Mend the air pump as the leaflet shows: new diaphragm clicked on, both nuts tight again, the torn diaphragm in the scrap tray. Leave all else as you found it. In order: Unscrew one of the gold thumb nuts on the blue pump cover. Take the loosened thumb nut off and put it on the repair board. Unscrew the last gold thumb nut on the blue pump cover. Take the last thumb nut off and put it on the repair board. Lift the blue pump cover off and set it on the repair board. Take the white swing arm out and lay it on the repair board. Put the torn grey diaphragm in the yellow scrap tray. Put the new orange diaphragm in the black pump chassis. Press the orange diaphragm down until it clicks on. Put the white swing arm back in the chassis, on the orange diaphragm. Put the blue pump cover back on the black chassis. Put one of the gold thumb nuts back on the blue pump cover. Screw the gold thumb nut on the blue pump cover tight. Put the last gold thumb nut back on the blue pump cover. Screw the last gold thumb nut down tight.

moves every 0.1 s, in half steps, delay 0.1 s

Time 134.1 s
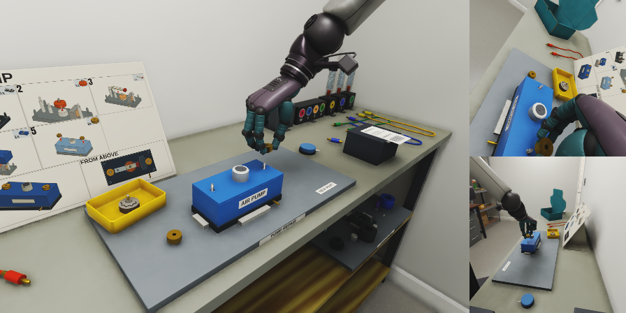C526 R519559383500600500411500455018t514527625i524559625m506561625r490541561l479540555e595440377

R502498500500500500500
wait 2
R502506496
R502514494
R502526494
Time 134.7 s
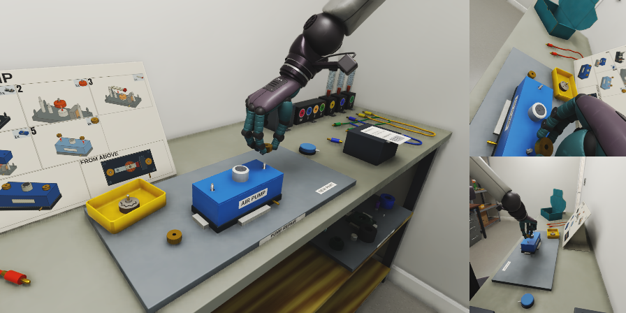C526 R519560383500600500411500455018t514527625i524559625m506561625r490541561l479540555e595441378

R502532496
R502532496
R502526498
R502522498
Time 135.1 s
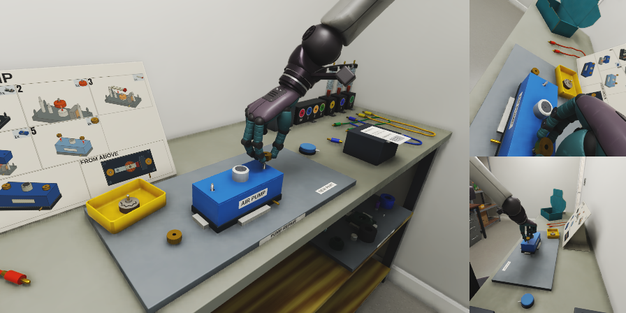C526 R520565383500600500411500455018t514527625i524559625m506561625r490541561l479540555e595444379

R502522498500504500500
R500516498500532500500
R500510498500562500500
R500502498500584500500
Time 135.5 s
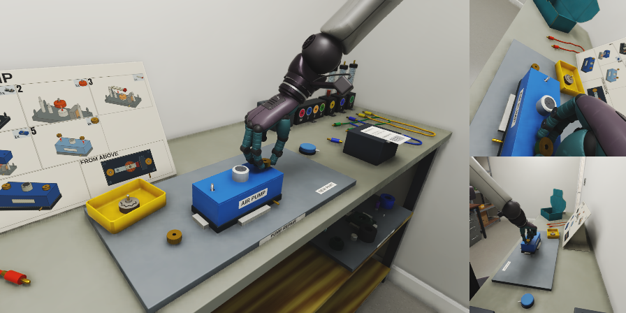C526 R519568382500600500406500467018t514527625i524559625m506561625r490541561l479540555e596446380

R500500500502592500500
R500500500502590500500
R502500500500582500500
R502498500500558500500t502507499i500498500m500496499
